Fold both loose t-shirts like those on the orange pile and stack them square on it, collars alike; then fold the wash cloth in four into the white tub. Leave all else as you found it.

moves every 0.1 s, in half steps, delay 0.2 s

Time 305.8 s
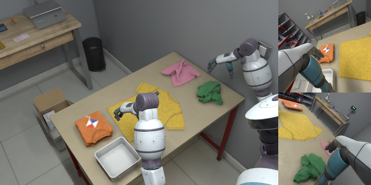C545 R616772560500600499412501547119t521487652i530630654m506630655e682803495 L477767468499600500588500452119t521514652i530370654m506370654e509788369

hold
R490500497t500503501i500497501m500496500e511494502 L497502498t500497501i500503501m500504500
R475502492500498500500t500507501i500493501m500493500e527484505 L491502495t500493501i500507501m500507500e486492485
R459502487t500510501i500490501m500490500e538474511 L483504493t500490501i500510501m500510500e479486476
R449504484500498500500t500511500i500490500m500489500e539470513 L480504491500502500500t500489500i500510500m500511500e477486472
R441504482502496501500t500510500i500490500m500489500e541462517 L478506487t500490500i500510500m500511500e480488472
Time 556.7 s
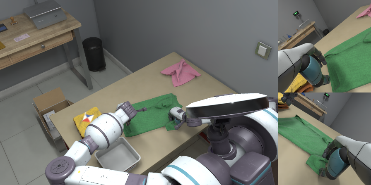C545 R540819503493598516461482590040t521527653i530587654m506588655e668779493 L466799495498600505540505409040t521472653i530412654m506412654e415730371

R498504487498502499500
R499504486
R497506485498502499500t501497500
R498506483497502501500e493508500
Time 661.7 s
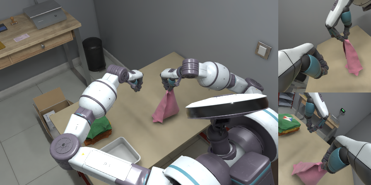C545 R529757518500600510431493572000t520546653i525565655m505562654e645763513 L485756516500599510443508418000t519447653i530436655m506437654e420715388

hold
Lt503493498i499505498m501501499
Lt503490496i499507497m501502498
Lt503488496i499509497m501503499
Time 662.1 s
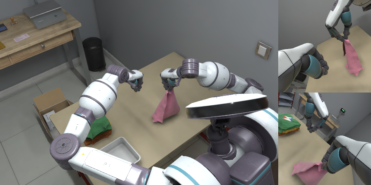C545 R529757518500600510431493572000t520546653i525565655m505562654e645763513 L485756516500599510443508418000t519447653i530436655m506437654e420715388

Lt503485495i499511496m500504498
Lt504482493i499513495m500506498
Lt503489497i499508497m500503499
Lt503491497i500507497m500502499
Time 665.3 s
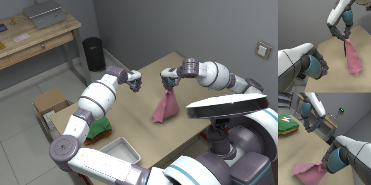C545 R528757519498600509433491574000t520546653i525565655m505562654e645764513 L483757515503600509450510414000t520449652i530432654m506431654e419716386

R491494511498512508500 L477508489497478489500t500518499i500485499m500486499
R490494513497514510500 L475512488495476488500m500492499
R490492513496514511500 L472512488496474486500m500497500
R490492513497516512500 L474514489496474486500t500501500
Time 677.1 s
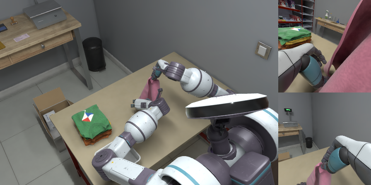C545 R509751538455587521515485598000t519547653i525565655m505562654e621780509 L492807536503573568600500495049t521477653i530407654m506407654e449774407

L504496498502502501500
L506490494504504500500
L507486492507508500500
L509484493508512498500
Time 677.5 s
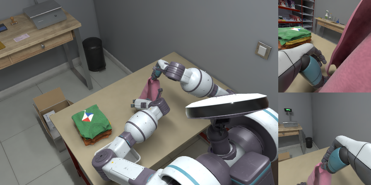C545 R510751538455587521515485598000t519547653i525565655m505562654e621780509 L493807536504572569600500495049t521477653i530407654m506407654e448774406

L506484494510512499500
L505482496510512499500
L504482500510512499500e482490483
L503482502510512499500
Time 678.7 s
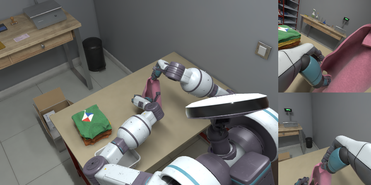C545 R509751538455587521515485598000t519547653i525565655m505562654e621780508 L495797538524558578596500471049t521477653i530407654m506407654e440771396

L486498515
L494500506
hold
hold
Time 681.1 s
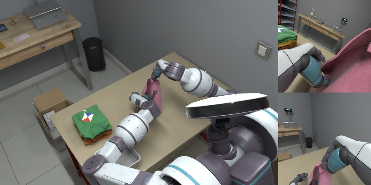C545 R510751538455587521515485598000t519547653i525565655m505562654e621780508 L492796541524558578595500470049t521477653i530407654m506407654e439770397

L509504466e491504481
L510502464e489502480
L508502463e488502477
L503500463e487502474
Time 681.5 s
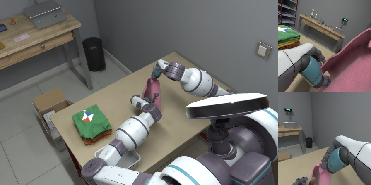C545 R509751538455587520515485598000t519547653i525565655m505562654e621780508 L494797534524558578596500470049t521477653i530407654m506407654e438771392

L502494462e487500474
L500492465e488498477
L500492472
L500496484
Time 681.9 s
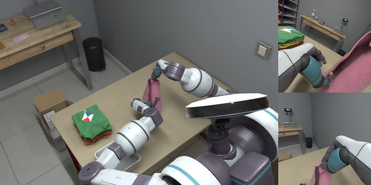C545 R509751538455587520515485598000t519547653i525565655m505562654e621780508 L495796526524558578596500471049t521477653i530407654m506407654e435772387

hold
hold
hold
hold
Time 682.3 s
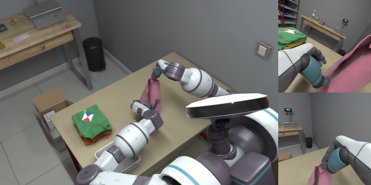C545 R510751538455587521515485598000t519547653i525565655m505562654e621780508 L495796523524558578596500470049t521477653i530407654m506407654e434772385

hold
hold
hold
hold
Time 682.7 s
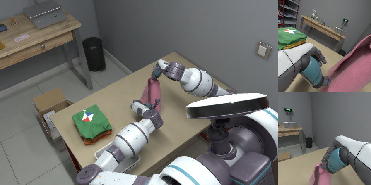C545 R509751538455587521515485598000t519547653i525565655m505562654e621780508 L495796523524558578596500470049t521477653i530407654m506407654e434772385

hold
hold
hold
hold
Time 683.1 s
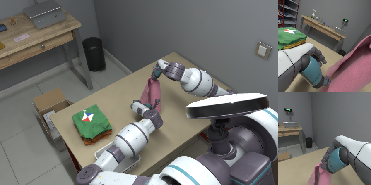C545 R509751538455587521515485598000t519547653i525565655m505562654e621780508 L495796523524558578595500470049t521477653i530407654m506407654e434772385

hold
hold
R500500500499494497500
R500498500500488493500
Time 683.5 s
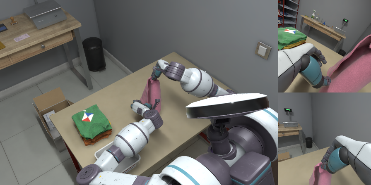C545 R509751538455587521515485598000t519547653i525565655m505562654e621780508 L495796523524558578595500470049t521477653i530407654m506407654e434772385

R499498502501482491500
R499498502500480488500e519480511
R499498502500476488500
R499496502500474488500
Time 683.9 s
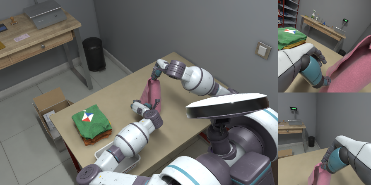C545 R509751538458590515503484599000t519546653i525565655m505562654e623777510 L495796523524558578595500470049t521477653i530407654m506407654e434772385

R499498502501474487500
R497498501501474487500
R496498502500474488500
R496498502500474488500
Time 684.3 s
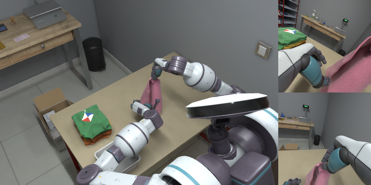C545 R509751538465593509483484597000t519546653i525565655m505562654e626773512 L495796523524558578596500470049t521477653i530407654m506407654e434772385

R497498501503474488500
R498500499504474489500
R498500499504474489500
R498500499504474489500
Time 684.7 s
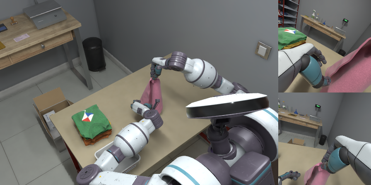C545 R509751538473596505464485592000t519546653i525565655m505562654e628770513 L495796523524558578596500470049t521477653i530407654m506407654e434772385

R498500499504474489500
R498502499504474489500
R498502499503474490500
R498502496503476490500
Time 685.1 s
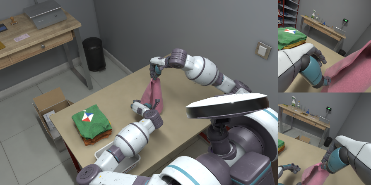C545 R509752538481598503444487582000t519547653i525565655m505562654e630767515 L495796523524558578596500470049t521477653i530407654m506407654e434772385

R499500497504480493500
R498500499503484495500
hold
hold
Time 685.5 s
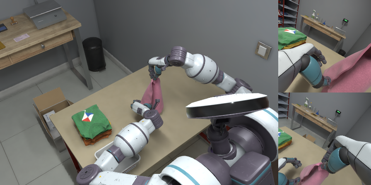C545 R509752537486599503433488573000t519547653i525565655m505562654e631765515 L495796523524558578595500470049t521477653i530407654m506407654e434772386

R500500500500500500500
hold
hold
hold
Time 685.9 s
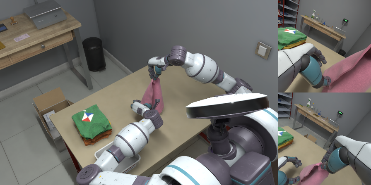C545 R509752537486599503433488573000t519547653i525565655m505562654e631765516 L495796523524558578595500470049t521477653i530407654m506407654e434772385

hold
hold
hold
hold
hold
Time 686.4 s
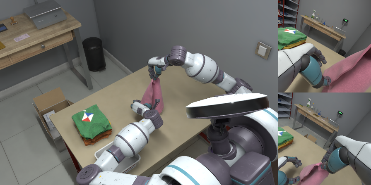C545 R509752537486599503433488573000t519547653i525565655m505562654e631765516 L495796523524558578595500470049t521477653i530407654m506407654e434772385

R499494497 L496498495
R498486496500502500500 L493496489
R495480492 L490492482
R493478491502504501500 L488492481
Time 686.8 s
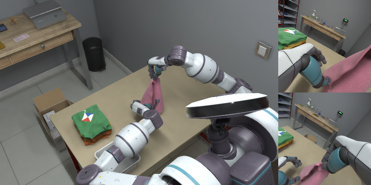C545 R508750537486599504433488573000t519547653i525565655m505562654e630764516 L494795522524558578596500470049t521477653i530407654m506407654e434771384

R493478491e488486509 L486490480e485490482
R493478491502504501500 L486490480e483488481
R495478492 L486488480e486488480
R493482491500504500500 L486488480e487490479
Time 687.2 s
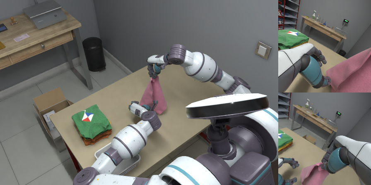C545 R507746535485599505435486575000t519547653i525565655m505562654e627762518 L491793518524558578596500470049t521477653i530407654m506407654e431770380

R492480493500504500500 L487488479e487490479
R491484492500504500500 L489488480
R492482493 L486486480
R493484491502502501500 L487484483
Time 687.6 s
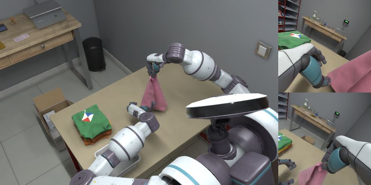C545 R506742534485599505437486576000t519547653i525565655m505562654e624760519 L489791514524558578596500470049t521477653i530407654m506407654e428768376

R493484491502504501500 L487484483
R493486491 L488484481
R492486493500502500500 L488484481e488484481
R492488493500502500500 L489486484e489484484
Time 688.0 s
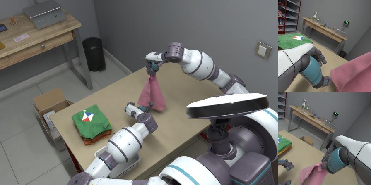C545 R504739532484599506439485578000t519547653i525565655m505562654e620759519 L485787510524558578596500470049t521477653i530407654m506407654e426766372

R494490494 L491486488e489488487
R496496495501502498500 L493490489e493494489
R497496498 Le496494495
hold
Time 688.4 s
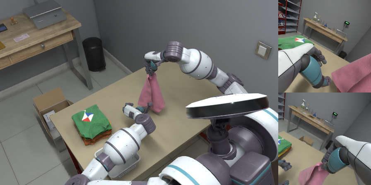C545 R503737531485599507440485578000t519547653i525565655m505562654e618758520 L484785507524558578596500470049t521477653i530407654m506407654e424764369

L500500500
hold
hold
hold
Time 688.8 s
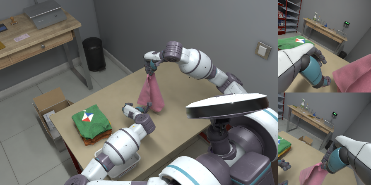C545 R503737531485599507440485579000t519547653i525565655m505562654e617758520 L483785507524558578596500470049t521477653i530407654m506407654e424763369

hold
hold
hold
hold
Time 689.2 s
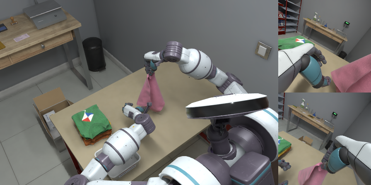C545 R503737531485599507440485579000t519547653i525565655m505562654e617758520 L483785507524558578596500470049t521477653i530407654m506407654e424763369

hold
hold
hold
hold
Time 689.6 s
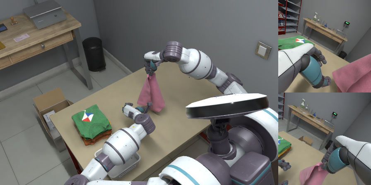C545 R503737531485599507440485579000t519547653i525565655m505562654e617758520 L483785507524558578596500470049t521477653i530407654m506407654e424763369

hold
hold
hold
hold
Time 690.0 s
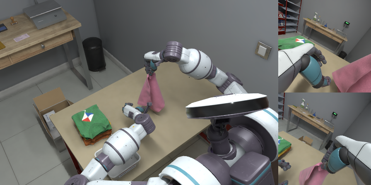C545 R503737531485599507440485579000t519547653i525565655m505562654e617758520 L483785507524558578596500470049t521477653i530407654m506407654e424763369

hold
hold
hold
hold
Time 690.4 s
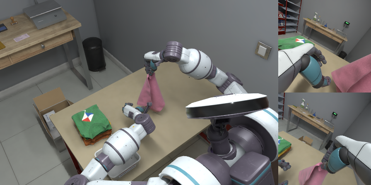C545 R503737531485599507440485579000t519547653i525565655m505562654e617758520 L483785507524558578596500470049t521477653i530407654m506407654e424763369

hold
hold
hold
hold
